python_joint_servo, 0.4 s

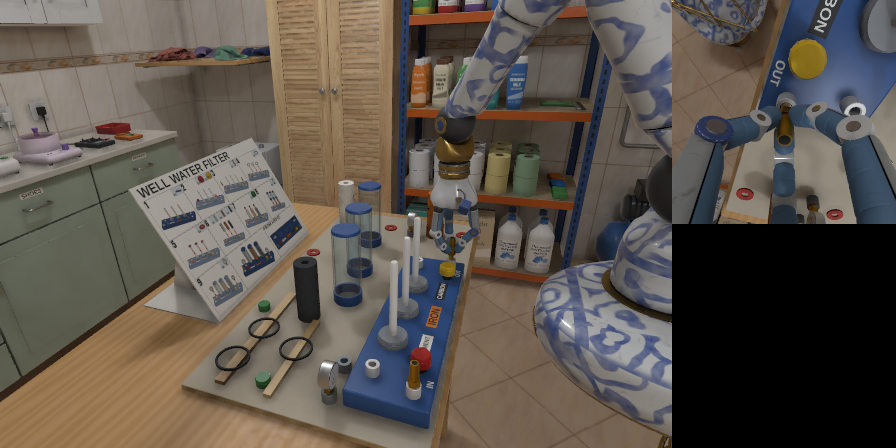R joints 0 25 -27 125 19 38 -31, 385 -137 896, -5 4 -100, 98 -18 -6, 7, tips 0 -11 146, 12 6 146, -8 5 145. Torso joints 542. Base. Camera 304 675 1308, 35 -84 -41, -93 -37 -4
arm.servo_j([0.004, 0.433, -0.467, 2.175, 0.332, 0.670, -0.533])
arm.gripper.move(0.007)
arm.move_thumb(0.000, -0.011, 0.146)
arm.move_index(0.012, 0.006, 0.146)
arm.move_middle(-0.008, 0.005, 0.145)
torso.move(0.542)
base.move(0.000, 0.000, 0.000)

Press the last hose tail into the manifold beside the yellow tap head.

arm.servo_j([0.002, 0.441, -0.466, 2.174, 0.331, 0.665, -0.530])
arm.move_thumb(0.000, 0.008, 0.135)
arm.move_index(-0.010, -0.008, 0.130)
arm.move_middle(0.012, -0.008, 0.130)
